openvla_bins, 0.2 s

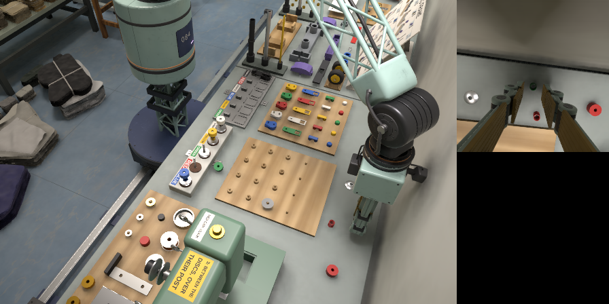R 325 166 855, 6 67 74, -43 69 -59, 37. Base. Camera 1590, 0 -65 -76

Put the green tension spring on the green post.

128 132 134 128 129 127 40 128 128 128
